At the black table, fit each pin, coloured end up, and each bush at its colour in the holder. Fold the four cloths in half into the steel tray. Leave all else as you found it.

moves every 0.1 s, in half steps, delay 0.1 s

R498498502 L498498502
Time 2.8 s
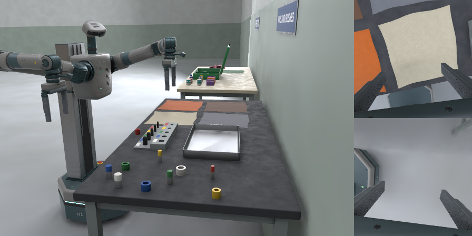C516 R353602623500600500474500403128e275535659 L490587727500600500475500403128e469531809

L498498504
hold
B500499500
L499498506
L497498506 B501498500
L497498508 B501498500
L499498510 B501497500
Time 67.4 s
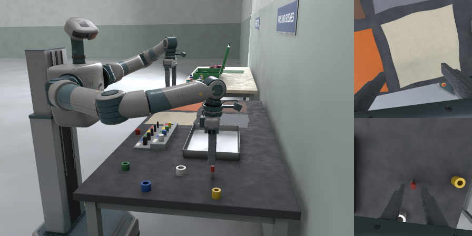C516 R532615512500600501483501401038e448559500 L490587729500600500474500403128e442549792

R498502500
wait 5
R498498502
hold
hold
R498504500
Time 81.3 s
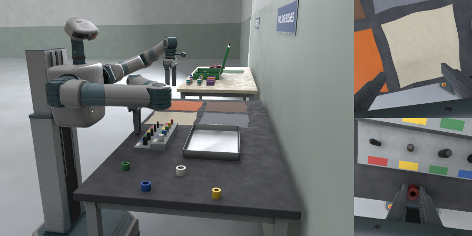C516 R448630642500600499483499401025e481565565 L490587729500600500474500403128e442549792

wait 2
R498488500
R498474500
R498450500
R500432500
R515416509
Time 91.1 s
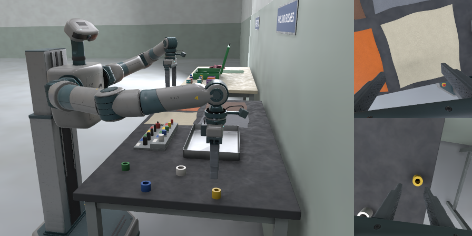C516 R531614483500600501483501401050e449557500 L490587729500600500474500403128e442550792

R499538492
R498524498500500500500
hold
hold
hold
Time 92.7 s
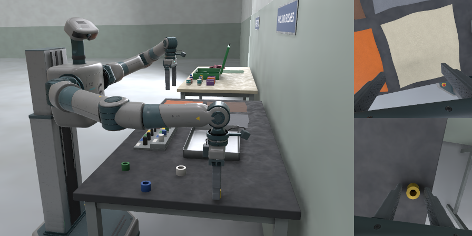C516 R533629481500600500483500401050e450565501 L490587729500600500474500403128e442550792

hold
R496498500500502500460
R496498500500502500460
R496498500500500500460
R498498500500500500490
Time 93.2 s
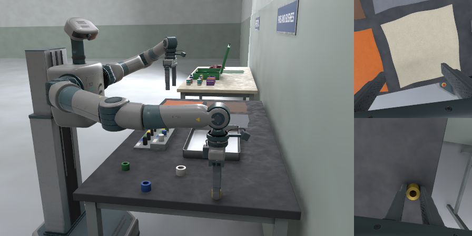C516 R533630481500600500483500401027e450565501 L490587729500600500474500403128e442550792

R498498500500500500490
R498498500500500500490
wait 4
R498486500
R498468500
R496440502
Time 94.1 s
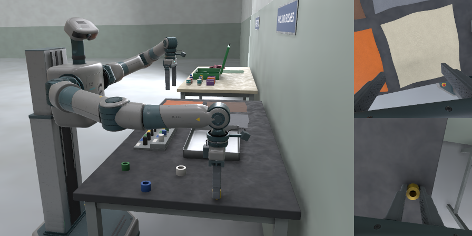C516 R533630481500600500483500401028e450565501 L490587729500600500474500403128e442550792

R495416507
R487402527
R479400552e480452484
R466426584
R456454609
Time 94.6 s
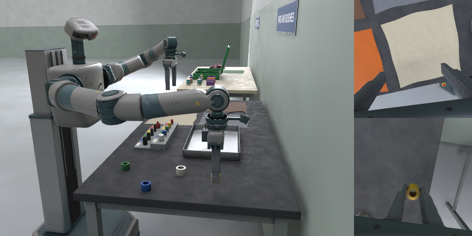C516 R532615484500600500483500401028e448558500 L490587729500600500474500403128e442550792

R448482626
R444494632
R445498636
R445498636e487508489
R445500638e496504496
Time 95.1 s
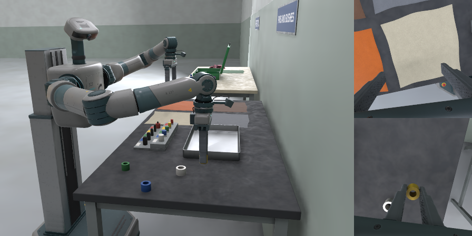C516 R523609507501600499483499401028e440558493 L490587729500600500474500403128e442550792

R445500638
R445502638
R447500636
R447500636
R447500636
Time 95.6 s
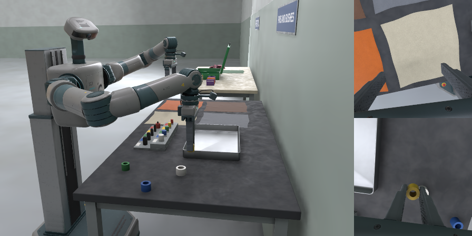C516 R512609534501600499483499401028e440558492 L490587729500600500474500403128e442549792

R447500638e539498532
R445500638
R445500636
R447498636
R447500636
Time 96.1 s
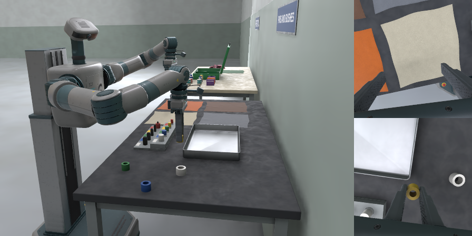C516 R502609561501600499483499401028e447558498 L490587729500600500474500403128e442550792

R447500636
R447500634
R447498634
R447498634e567490590
R447498634500500500500e565486592
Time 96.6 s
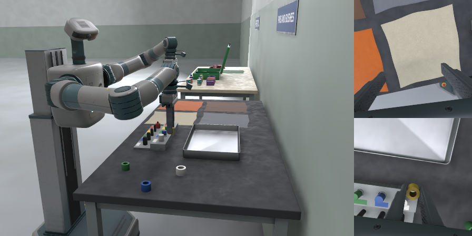C516 R492610587500600500483500401028e459558511 L490587729500600500474500403128e442550792

R446500632
R446498632
R446498632
R446498632
R448498626
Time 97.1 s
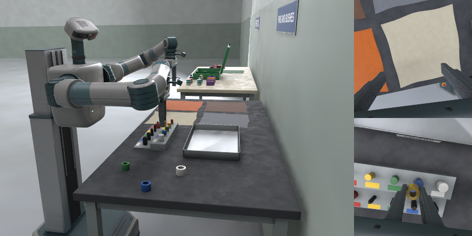C516 R482610614500600499483499401028e471555532 L490587729500600500474500403128e442549792

R453500615
R459502600
R464508586
R472518565
R480528544
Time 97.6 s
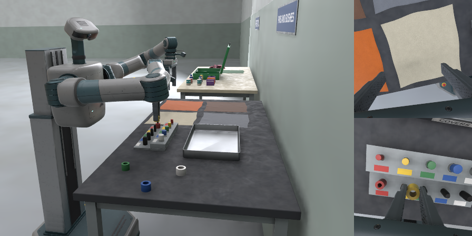C516 R473610637500600499483499401028e479553553 L490587729500600500474500403128e442549792

R488530523
R493526511
hold
R496506500
hold
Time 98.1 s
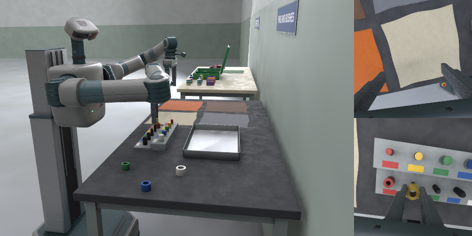C516 R471616643500600500483500401028e480556559 L490587729500600500474500403128e442549792

hold
hold
hold
hold
R498498496
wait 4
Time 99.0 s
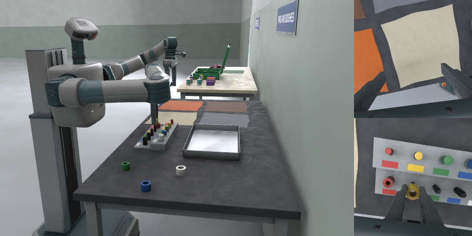C516 R471616643500600500483500401028e480556559 L490587729500600500474500403128e442549792

R498500498
R498504498
R498510500
R498512500
R498512500502500500500
R500512498
R500512498
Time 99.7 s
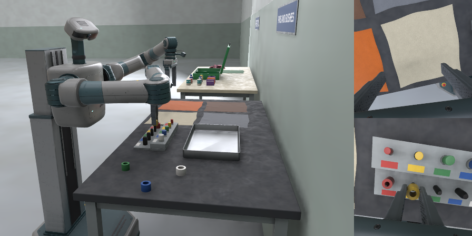C516 R471618643500600500483500401028e480558559 L490587729500600500474500403128e442549792

R498514498
R498514498
R498512498
R498512498
R498512498
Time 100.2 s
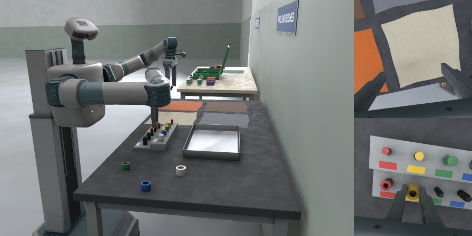C516 R471621643500600500483500401028e480560558 L490587729500600500474500403128e442549792

R498514498
R498514498
R498514500
R498512500
R498512500
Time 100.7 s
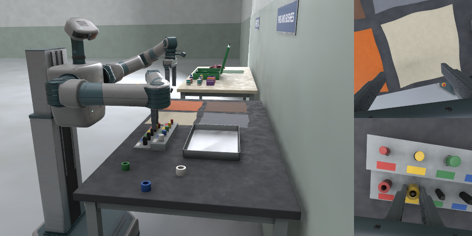C516 R471624643500600500483500401028e480562558 L490587729500600500474500403128e442549792

R498512498
R498512498
R498512498
R498510498
R498498498
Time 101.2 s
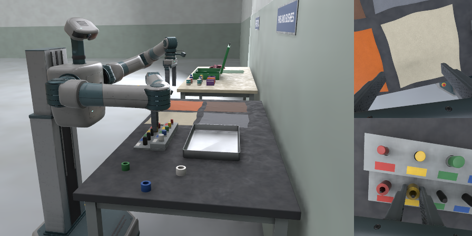C516 R471627643500600500483500401028e480564558 L490587729500600500474500403128e442549792

hold
hold
hold
hold
hold
R498498498500500500518
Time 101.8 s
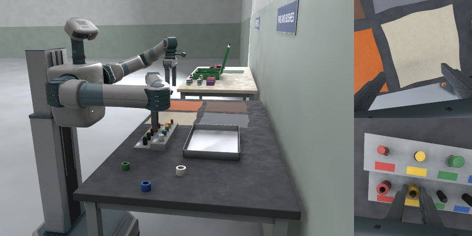C516 R471627643500600500483500401028e480564558 L490587729500600500474500403128e442549792

hold
hold
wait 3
R498486498
R498470498
R498444500
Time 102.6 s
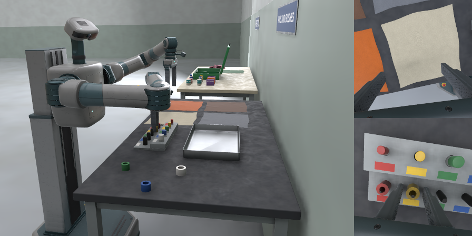C516 R471626643500600500483500401046e480564558 L490587729500600500474500403128e442549792

R496424496
R491414473
R486420443
R481442409
R477468386
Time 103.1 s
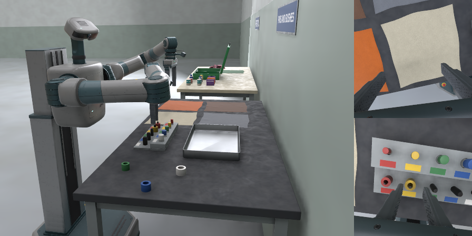C516 R470613640500600500483500401046e480555555 L490587730500600500474500403128e442549792

R472488372
R471496366498500500503
R469498366
R471498366
R471498366
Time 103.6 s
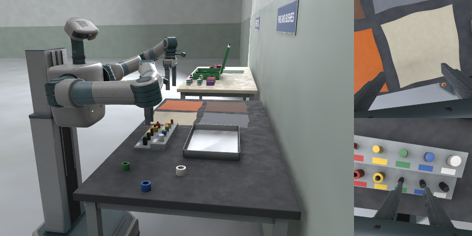C516 R466609615501600500483501401049e471554532 L490587729500600500474500403128e442549792

R471498366
R471498366
R471498366498500502503
R471498366
R469500364
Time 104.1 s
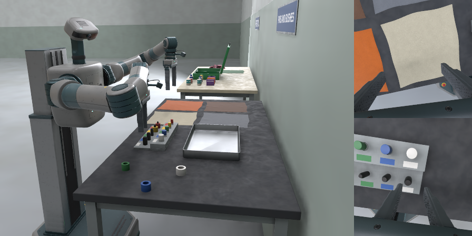C516 R461609589500600500483500401051e454556506 L490587729500600500474500403128e442549792

R469500366
R469500366
R471498366
R471498366500500500503
R471500366
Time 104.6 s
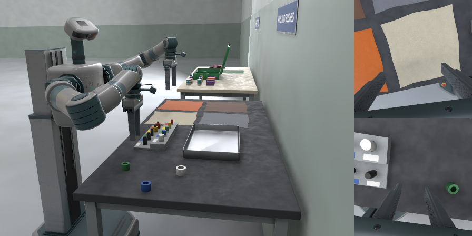C516 R455609563500600500483500401052e427559484 L490587729500600500474500403128e442550792

R472506372
R475520390
R479538412
R486550441
R493554465
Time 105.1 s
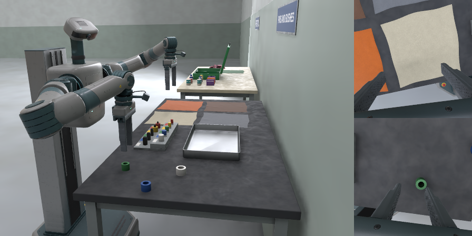C516 R450612539500600501483501401055e399562473 L490587729500600500474500403128e442549792

R494546484
R497536494
hold
hold
R498502500
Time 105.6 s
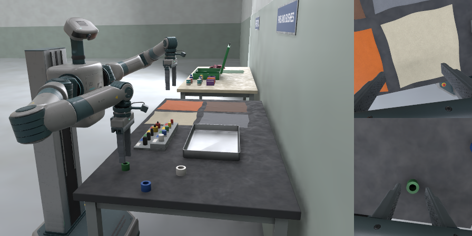C516 R450621534499600500483500401055e393565472 L490587729500600500474500403128e442549792

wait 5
R498498502
hold
hold
hold
R498506500
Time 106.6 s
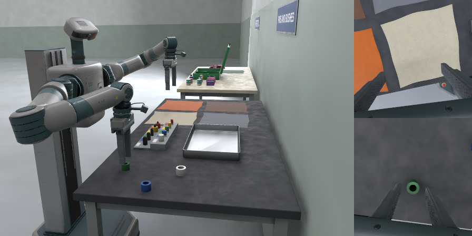C516 R450621535500600500483500401055e393565472 L490587729500600500474500403128e442549792

R498514500
R498526500
R498534500
R498536500
R498532500498498498500
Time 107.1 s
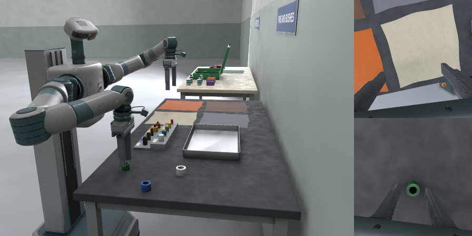C516 R450625535500600500483500401055e393566472 L490587729500600500474500403128e442549792

R498524500
R498518500
R498510500500500500500
hold
hold
